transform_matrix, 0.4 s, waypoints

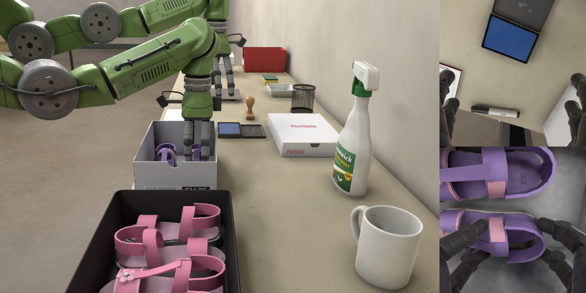R 575 47 51, -1 -4 -100, 1 100 -4, 54, tips 18 -35 146, 18 35 146, -18 34 146, -18 -35 146. L 620 307 150, 0 0 -100, 34 -94 0, 126, tips 18 74 147, 18 -74 147, -18 -74 147, -18 74 147. Camera 605 -733 384, 3 93 -38, 100 -2 1
right matrix: -1.000 0.005 -0.010 0.575 0.005 0.999 -0.037 0.047 0.010 -0.037 -0.999 0.051; gripper: 0.054; thumb: 0.018 -0.035 0.146; index: 0.018 0.035 0.146; middle: -0.018 0.034 0.146; ring: -0.018 -0.035 0.146
left matrix: 0.941 0.338 -0.003 0.620 0.338 -0.941 0.000 0.307 -0.003 -0.001 -1.000 0.150; gripper: 0.126; thumb: 0.018 0.074 0.147; index: 0.018 -0.074 0.147; middle: -0.018 -0.074 0.147; ring: -0.018 0.074 0.147

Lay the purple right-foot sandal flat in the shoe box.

right matrix: -1.000 0.005 -0.011 0.575 0.005 0.999 -0.037 0.047 0.010 -0.037 -0.999 0.066; gripper: 0.087; thumb: 0.018 -0.053 0.146; index: 0.018 0.054 0.146; middle: -0.018 0.054 0.146; ring: -0.018 -0.053 0.146
